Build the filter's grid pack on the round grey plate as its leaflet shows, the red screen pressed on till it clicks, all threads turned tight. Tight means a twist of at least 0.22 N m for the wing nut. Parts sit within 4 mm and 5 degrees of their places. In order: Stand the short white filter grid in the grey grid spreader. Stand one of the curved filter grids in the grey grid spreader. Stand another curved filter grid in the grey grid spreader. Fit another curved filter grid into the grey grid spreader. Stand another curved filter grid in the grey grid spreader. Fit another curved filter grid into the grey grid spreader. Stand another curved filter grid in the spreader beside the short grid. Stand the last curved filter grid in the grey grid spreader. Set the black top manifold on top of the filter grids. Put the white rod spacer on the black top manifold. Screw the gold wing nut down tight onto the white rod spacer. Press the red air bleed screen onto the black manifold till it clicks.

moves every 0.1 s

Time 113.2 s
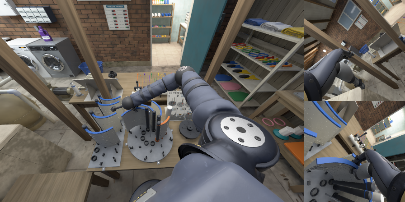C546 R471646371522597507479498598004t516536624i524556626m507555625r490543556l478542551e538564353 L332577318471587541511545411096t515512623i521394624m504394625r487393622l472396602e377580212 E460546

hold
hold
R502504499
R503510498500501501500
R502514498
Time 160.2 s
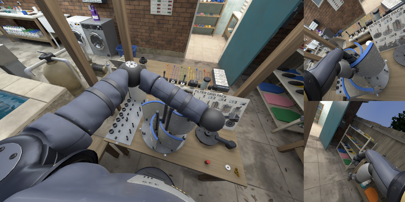C551 R705623315534587537571451551034t515522625i523572626m506572625r490540566l479539559e637557222 L547620318498600505503505400005t515463624i524443625m506443625r490458556l478458551e480561330 E518551

L499553499e497547492
L500549500e496542490
L500539500
L499527499
L499513499
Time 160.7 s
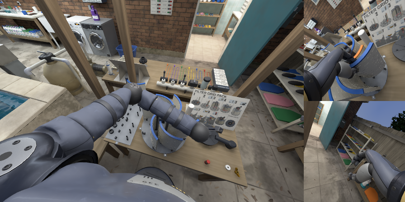C551 R705623315534587537571451551034t515522624i523572626m506572625r490540566l479539559e637557222 L547644318498600505503505400005t515463624i524443625m506443625r490458556l478458551e478580325 E518551

hold
hold
hold
hold
hold
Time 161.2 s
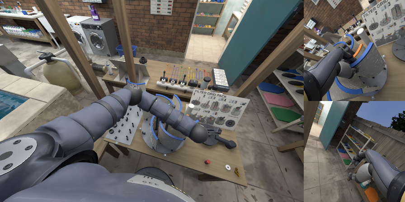C551 R705623315534587537571451551034t515522624i523572626m506572625r490540566l479539559e637557222 L547645318498600505503505400005t515463624i524443625m506443625r490458556l478458551e478580325 E518551

L500498501
hold
hold
hold
L499505499501499500500e498509497
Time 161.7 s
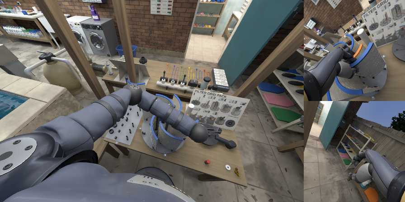C551 R705623315534587537571451551034t515522624i523572626m506572625r490540566l479539559e637557222 L547644319498600505503505400005t515463624i524443625m506443625r490458556l478458551e478580325 E518551

L498512499e497518493
L498516499501500501500e498517493
L499516499e500511495
L499516499
L499514500e498511495
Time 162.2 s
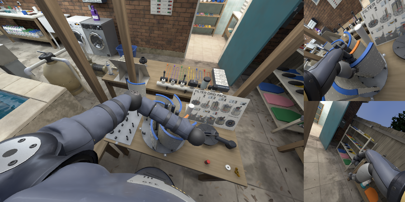C551 R705623315534587537571451551034t515522624i523572626m506572625r490540566l479539559e637557222 L547652318498600506503506400005t515463624i524443625m506443625r490458556l478458551e477587323 E518551

L500508500e498510495
Le499504498
hold
Li493531482
L499502500t507457475i495524487m498523486
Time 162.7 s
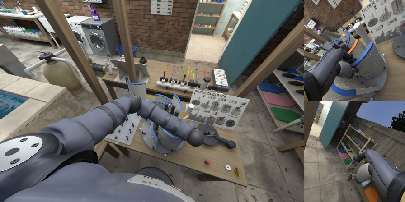C551 R705623315534587537571451551034t515522624i523572626m506572625r490540566l479539559e637557222 L547654319498600506503506400005t515463624i524443625m506443625r490458556l478458551e477590322 E518551

Lt502484494i498509497m499508496
L499501500t500501500i501499500m500499500
Lt500502500i501498500m500498500
Lt500502500i500497500m500497500
Lt500503500i500496500m500496500
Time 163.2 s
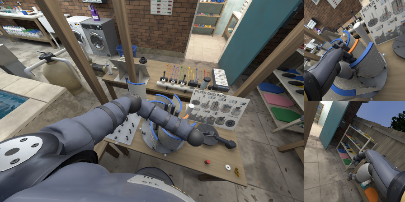C551 R705623315534587537571451551034t515522624i523572626m506572625r490540566l479539559e637557222 L547654319498600506503506400011t515466624i524440626m506440625r490458556l478458551e476590322 E518551

Lt500512500i500489500m500489500r500501502l501502502
Lt500513500i500490500m500490500r500502506l500501503
Lt500509500r500500505l501502506
Lt500503500r500501503
L500498500r500500502l500500503
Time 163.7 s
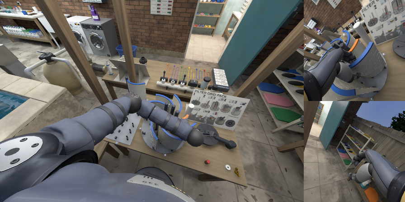C551 R705623315534587537571451551034t515522624i523572626m506572625r490540566l479539559e637557222 L547655318498600506503506400034t515478624i524429626m506429626r490459562l479461557e476590322 E518551

L500489500r500500502l500500502
L500477500r500500502l500500502
L499464505501500499500r500500502e498482510
L498456512503500499500r500500502e496476513
L496462528506501498500r500500502e489476515
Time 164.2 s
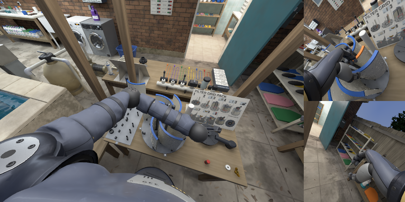C551 R705623315534587537571451551034t515522624i523572626m506572625r490540566l479539559e637557222 L546640321499600508503508400034t515478624i524429626m506429626r490459565l478461559e475583325 E518551

L494473542509502496500r500501501e481478516
L492479550510503496500e476480515
L490482552510503497500e475481513
L487484551510503498500e474482511
L484485550509503499500e473482510
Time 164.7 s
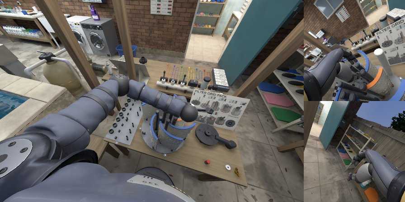C551 R705623315534587537571451551034t515522624i523572626m506572625r490540566l479539559e637557222 L543629344505597523500523403034t515478624i524429626m506429626r490460566l478461559e463572333 E518551

L482486550508503500500e473484508
L479489550508503502500e474487506
L475491549507503504500e474486505
L472492547506502505500e475485504
L470493546505502506500
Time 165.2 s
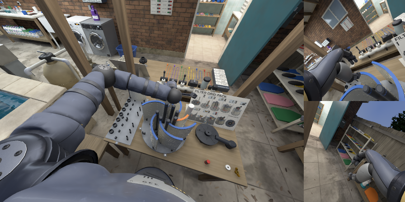C551 R705623315534587537571451551034t515522624i523572626m506572625r490540566l479539559e637557222 L530622374502593538493538408034t515478624i524429626m506429626r490460566l478461559e449564336 E518551

L469495544504502508500
L466497543504502509500
L464499542503502510500e481490500
L462501540501502510500e481489499
L460501538500502510500e483492499
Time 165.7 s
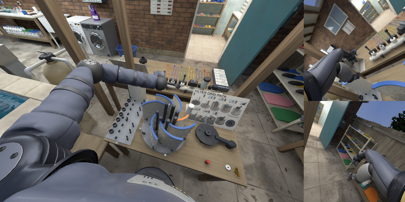C551 R705623315534587537571451551034t515522625i523572626m506572625r490540566l479539559e637557222 L511621397488590543482540410034t515478624i524429626m506429626r490460566l478461559e438559336 E518551

L458504535498502510500e482493498
L456506533497502510500e483494498
L454507531496503510500e484495498
L453509528494503510500e486496498
L452510526492503510500e487494497
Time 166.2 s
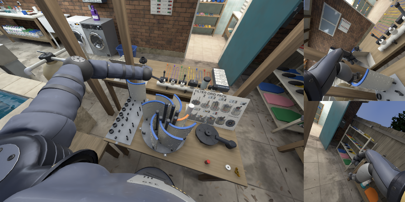C551 R705622315534587537571451551034t515522624i523572626m506572625r490540566l479539559e637557222 L486624415473589537471529409034t515478624i524429626m506429626r490460566l478461559e429555335 E518551

L451513522490503510500
L450514519489503509500
L451517517489503509500
L457525513490502508500
L467533509492502506500
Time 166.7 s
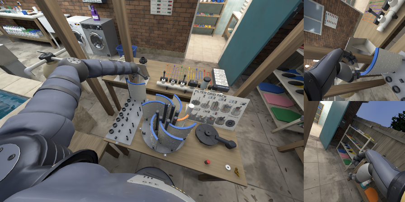C551 R705623315534587537571451551034t515522624i523572626m506572625r490540566l479539559e637557222 L460634424459589521464506407034t515478624i524429626m506429626r490460566l478461559e426557334 E518551

L482532505495501504500e512515501
L493526502
L500514501
hold
hold
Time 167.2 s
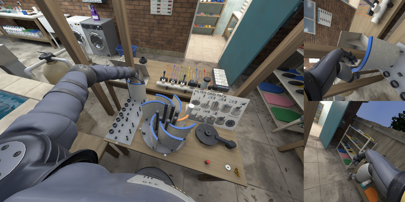C551 R705623315534587537571451551034t515522625i523572626m506572625r490540566l479539559e637557222 L455645425456588518463500407034t515478624i524429626m506429626r490460566l478461559e430563334 E518551

hold
hold
hold
hold
hold
L500506499t500495500i500506500m500505500
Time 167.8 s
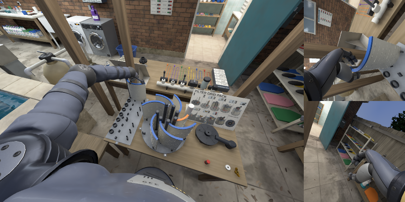C551 R705623315534587537571451551034t515522624i523572626m506572625r490540566l479539559e637557222 L455645425456588518463500407034t515478624i524429626m506429626r490460566l478461559e430563334 E518551

L500513499
L501518499t500495500i500506500m500506500
L501518500t500495500i500506500m500506500
L500514500t500496500i500506500m500506500
L500511499t500496500i500506500m500506500
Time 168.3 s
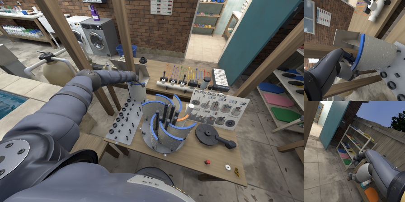C551 R705623315534587537571451551034t515522624i523572626m506572625r490540566l479539559e637557222 L455653425456588518463500407016t515470624i524440626m506439626r490460566l478461559e433569334 E518551

L500507499t500496500i500507500m500506500
Lt500495500i500507500m500506500
L499501501t500495500i499507500m500506500
Lt501488496i498506497m500505497
Lt504465483i495517491m499515490r500499498l500500498
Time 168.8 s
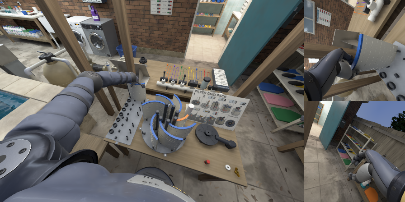C551 R705623315534587537571451551034t515522624i523572626m506572625r490540566l479539559e637557222 L455655425456588518463500407008t515467625i524445626m506444626r490460566l478461559e434570334 E518551

L500501500499500500500t509449466i493526484m498524483r500500497
Lt510447461i494529482m497527481r500500497l501500497
Li495531482m497528481r500500497
L500499499i493530482r500500497l501499498
Lr500500497l501499498
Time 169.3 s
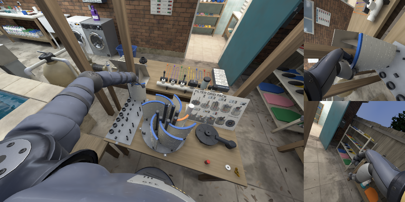C551 R705623315534587537571451551034t515522625i523572626m506572625r490540566l479539559e637557222 L455655425456588517463500407005t515465624i523445626m506444625r490460561l479460555e435570334 E518551

Lr500500497l500500498
Ll500500498
L499494500r500499497l500500498
L499486500
L500475500l500499498
L500466499e487475502
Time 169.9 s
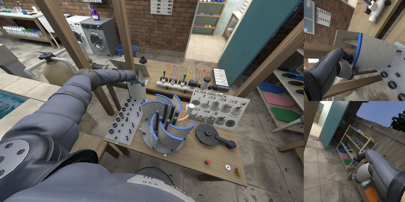C551 R705623315534587537571451551034t515522624i523572626m506572625r490540566l479539559e637557221 L455650425456588517463500407005t515465624i524445626m506444625r490459557l479460552e432567333 E518551

L500457499r500499499e485470501
L500451499e483471499
L501448499e484472498
L500447500r499498499l500499500e487472497
L500448500e489472496
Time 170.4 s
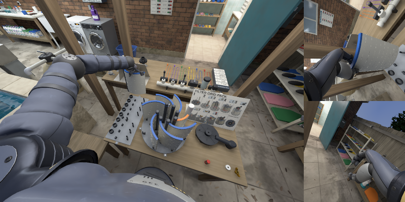C551 R705622315534587537571451551034t515522625i523572626m506572625r490540566l479539559e637557221 L455624425456588517463500407005t515464623i524445626m506444625r490458556l478459551e424551333 E518551

L500448500e492472496
L501448500
L500448500
L500449500
L500452499
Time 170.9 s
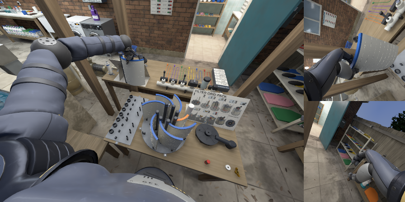C551 R705622315534587537571451551034t515522624i523572626m506572625r490540566l479539559e637557222 L455597425456588517463500407005t515464623i524445626m506444625r490457556l478458551e420539331 E518551

L500459499e499482496
L500470500e501486497
L500482500e502491499
hold
hold
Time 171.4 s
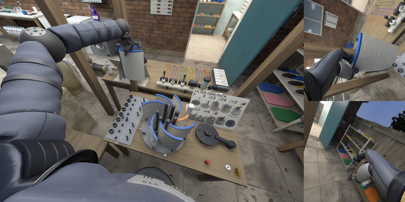C551 R705623315534587537571451551034t515522624i523572626m506572625r490540566l479539559e637557222 L455583425456588517463499407005t515464623i524445626m506444625r490457556l478458551e420533330 E518551

hold
hold
hold
hold
hold
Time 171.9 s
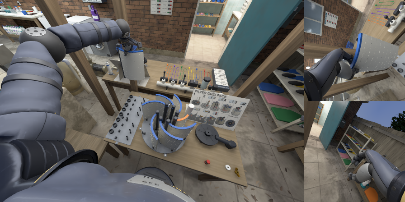C551 R705623315534587537571451551034t515522624i523572626m506572625r490540566l479539559e637557222 L455584425456588517463499407005t515464623i524445626m506444625r490457556l478458551e420533330 E518551

L503499495501504500500
L505499489501508500500
L507498482500512499500
L509497478500516499500
L511497476501518500500
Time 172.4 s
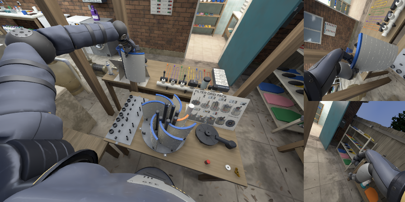C551 R705623315534587537571451551034t515522624i523572626m506572625r490540566l479539559e637557222 L458584419460588525447500415005t515464623i524445626m506444625r490457556l478458551e412533326 E518551

L511497476500519500500t509449463
L511498476500519499500
L511498477500519499500
L511498476500519500500
L511498476500519500500e485502490
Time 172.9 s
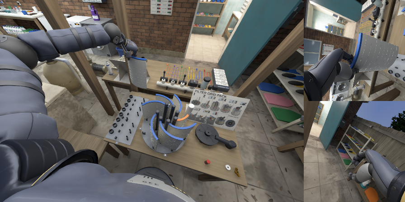C551 R705623315534587537571451551034t515522625i523572626m506572625r490540566l479539559e637557222 L465583407471588538421501439005t515464623i524445626m506444625r490457556l478458551e401535320 E518551

L511498476500519499500e486501490
L511498477500519499500
L511498477500518500500
L511498477500518500500
L510498477500519499500
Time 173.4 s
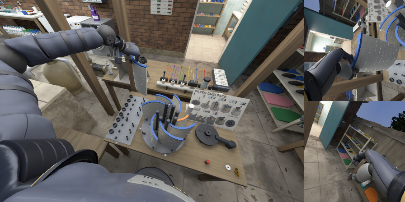C551 R705623315534587537571451551034t515522625i523572626m506572625r490540566l479539559e637557222 L472582395486588546405501469005t515464623i524445626m506444625r490457556l478458551e394537316 E518551

L510498477500519499500
L510498477500519500500
L511498477500519500500
L511498477500519499500
L511498477500519499500
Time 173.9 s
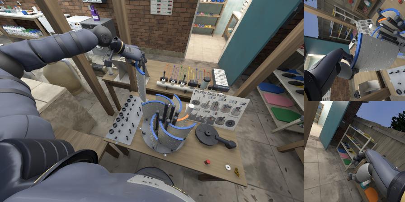C551 R705623315534587537571451551034t515522624i523572626m506572625r490540566l479539559e637557222 L478581382504588548400502505005t515464623i524445626m506444625r490457556l478458551e391540313 E518551

L510498478500519500500e500501500
L510498478499519500500
L511498478500519500500
L511498478500519499500
L511498478500519499500
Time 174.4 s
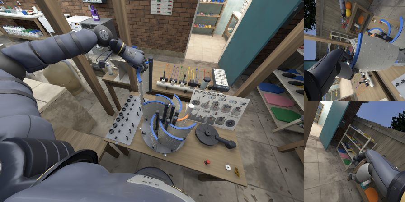C551 R705623315534587537571451551034t515522624i523572626m506572625r490540566l479539559e637557222 L484581372519588544407502536005t515464623i524445626m506444625r490457556l478458551e391542314 E518551

L511498478499519500500
L511498478499519500500
L511499478500519500500
L511502478500519500500e508501507
L511509479500518499500e508502507
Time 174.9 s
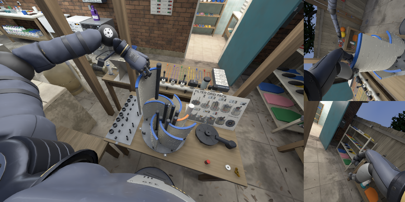C551 R705623315534587537571451551034t515522624i523572626m506572625r490540566l479539559e637557222 L491580358535588534428503569005t515464623i524445626m506444625r490457556l478458551e395543317 E518551

L509526483500515499500e508507507
L506542487500512500500
L504551492499507500500
L501554497
L499555500e504519503
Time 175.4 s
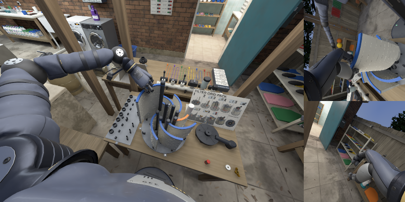C551 R705622315534587537571451551034t515522625i523572626m506572625r490540566l479539559e637557221 L495602352541587526441504581005t515464623i524445626m506444625r490457556l478458551e398551320 E518551

L499554500e505517503
L500553500e506520503
L500554499e507521503
L500553500
L500549500
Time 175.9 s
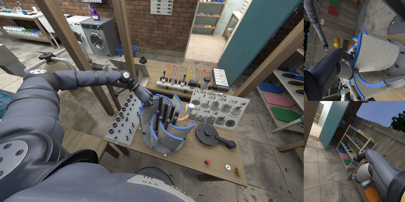C551 R705623315534587537571451551034t515522624i523572626m506572625r490540566l479539559e637557222 L495632353541587526441504581005t515464623i524445626m506444625r490457556l478458551e402562322 E518551

L499539499
L499527499
L500513500
hold
hold
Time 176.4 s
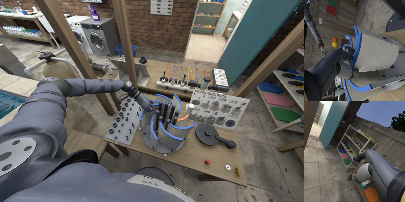C551 R705622315534587537571451551034t515522624i523572626m506572625r490540566l479539559e637557222 L495645353541587526441504581005t515464623i524445626m506444625r490457556l478458551e404570322 E518551

hold
L499499499
L499500499t508449463m498529480
L499505499
L499510498e503503501
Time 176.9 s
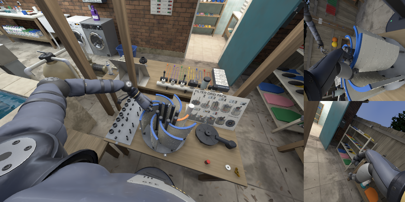C551 R705623315534587537571451551034t515522624i523572626m506572625r490540566l479539559e637557222 L495646352541587526441503581005t514464623i524445626m506444625r490457556l478458551e404570322 E518551

L499514498e504506501
L499515499e503506500
L499514500
L499512500
L500508499
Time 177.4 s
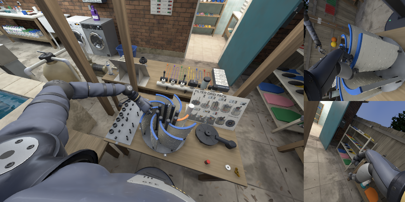C551 R705623315534587537571451551034t515522625i523572626m506572625r490540566l479539559e637557222 L494654352541587526441504581005t514464623i524445626m506444625r490457556l478458551e406573322 E518551

hold
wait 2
Lt506457475i495523488m498523486
L499501500t501484495i498508497m499508496
Lt500501500i500499500m500499500
Lt500502500i500498500m500498500
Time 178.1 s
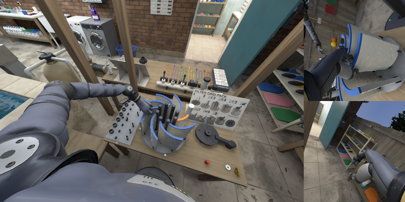C551 R705623315534587537571451551034t515522625i523572626m506572625r490540566l479539559e637557222 L495654352541587526441504581008t514466624i523444626m506443626r490457556l478458551e406574322 E518551

Lt500503500i500497500m500497500
L500500500t500503500i500496500m500496500
Lt501510500i500487499m500489500r500502504l501502503
Lt501510500i500487499m500489500r500501503l500501503
Lt501507500r500502507l500501504
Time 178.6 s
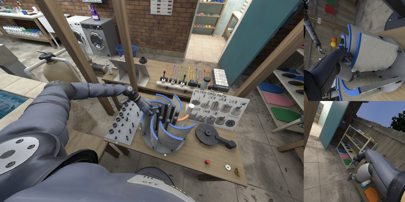C551 R705623315534587537571451551034t515522624i523572626m506572625r490540566l479539559e637557222 L495654352541587526441504581024t514474624i523435625m506434625r490458558l478459553e406574322 E518551

Li500497500r500501504l500501502
Rt500499500i500501500 Lr500500504l501502504
Rt500493501i500509501m500505501r500499504l500499501 Lr500500502
Rt500481502i499521502m499516502r500500522l502496511 Lr500500502l501501503
Rt500472500i498525500m498527501r498523549l500506535 Lr500500502
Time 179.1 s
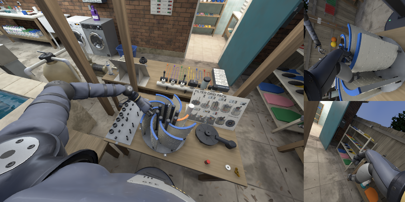C551 R705623315534587537571451551051t515514626i523582628m506578627r490538573l479537562e637557222 L495654352541587526441504581034t515478624i523429625m506429626r490459564l479461558e406574322 E518551

Rt500473497i498523496m498528499r497557550l495538547 Lr500500502
Rr498559530l490565530 Lr500501501l500500501
Rm499509498r500542506l493552509
Rr500519498l498528494
Rl501511495
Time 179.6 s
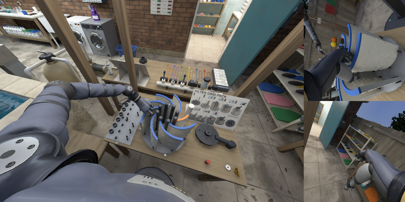C551 R705623315534587537571451551096t515488623i521605624m504606625r487603622l471599605e637557222 L495654352541587526441504581034t515478624i523429625m506429626r490460566l478461560e406574322 E518551

R496502501500501500500t500507501i500488501m500492500r500493499l501496502 L500496500
R488507502501503501500t500512501i500484501m500487500r500488500 L500486500
R477515505503505503500t500514501i500492501m500488500r500488500l500496502 L499473501
R465522507504507505500t500506500i500495500m500495500r500495500l500496502 L498461502499498499500e488479498
R457526508505508506500t500502500r500496500 L493461508499494498500e486480496
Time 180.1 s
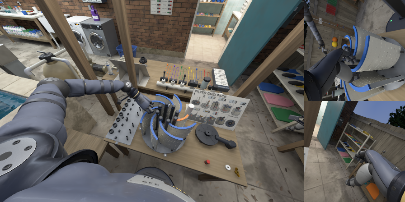C551 R696629317533587537576452544077t515501624i521592625m504594625r487592622l472595607e637559222 L494644353541587526440504580034t515478624i523429625m506429626r490460566l478461560e403568322 E518551

R454528509505509506500t500512500i499491500m500496500r500498500 L487471516498488497500e484487492
R454529510504510506500t500503500i500499500m500497500 L483482522497484496500e484493490
R453530511504510507500m500497500 L481488525497483496500
R453530510504509507500 L481490526498482496500
R454530509504509508500e494515524 L481490525498482496500
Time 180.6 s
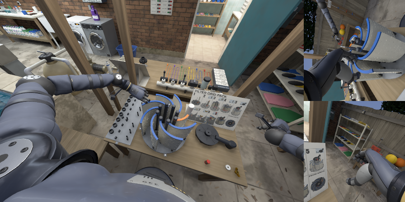C551 R671644322529587540588459525070t515505624i521589625m504590625r487591622l472592608e635566230 L486633364538586534421512560034t515478624i523429625m506429626r490460566l478461560e395564317 E518551

R454530509503510509500i500501500e492515527 L482489524498482496500
R454529510503510509500e490518527 L481490524498482496500
R454530510502510509500e488520526 L481490524498483496500
R454530510502510510500e486521526 L482490524497483496500
R454529510502509510500e484521525 L482489525497482496500
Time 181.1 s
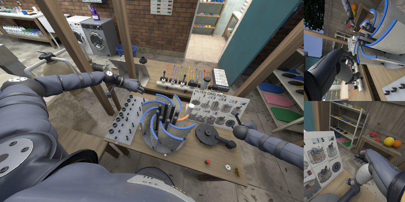C551 R645660327521589540596474506071t515504624i521590625m504590625r487591622l472592608e630576245 L475627377532585541407520531034t515478624i523429625m506429626r490460566l478461560e390562312 E518551

R454529509502509511500e482522524 L482489525498482496500
R455529509502510511500e480523524 L482489524498483495500
R455530509501510511500e479523522 L482489524498483495500e495502494
R459533509501508511500e477524520 L482490524498482495500
R467538507501506509500e475528513 L482490525498482495500
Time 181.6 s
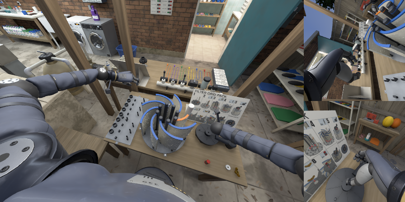C551 R621677332510591540599494488071t515504624i521590625m504590625r487591622l472592608e619589257 L465622391525585547404529498034t515478624i523429625m506429626r490460566l478461560e387562309 E518551

R478538504501504506500e476530505 L482489525497483495500
R490532501 L482489524497483495500
R498521500500501501500 L483489523498483495500e499500499
R500509500 L483489524498483495500
L482490524498483495500
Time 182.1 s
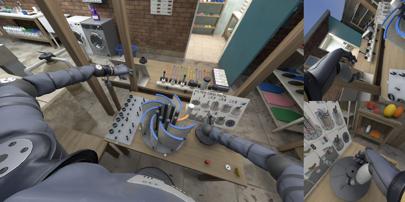C551 R615691333506591540599500484071t515504624i521590625m504590625r487591622l472592608e610599259 L455616404518585549413537467034t515478624i523429625m506429626r490460566l478461560e387560309 E518551

L482489525498482494500
R500500500 L483490524498482494500
L483489524498483495500
L483489524498483495500
L483490524498483495500
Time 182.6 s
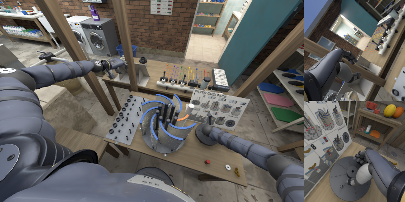C551 R615691333506591540599500484071t515504624i521590625m504590625r487591622l472592608e610599259 L446611416511586550431543442034t515478624i523429625m506429626r490460566l478461560e390553313 E518551

L485492521498486495500
L489493515498489496500
L492496509499493498500
L496497505
hold
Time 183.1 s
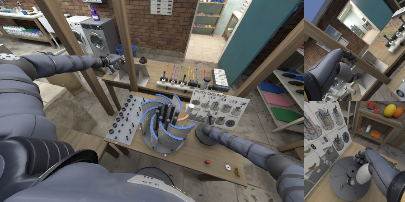C551 R615691333506591540599500484071t515504624i521590625m504590625r487591622l472592608e610599259 L440607425507586550447546428034t515478624i523429625m506429626r490460566l478461560e394545317 E518551

hold
R500507500t500504500i500495500m500497500r500497500l500495501
R500515500t500506500i500494500m500495500r500495500l500493501
R499518500i500494500m500495500r500495500l500493501
R500517500501500499500t500505500i500494500m500495500r500495500l500495500e487514498
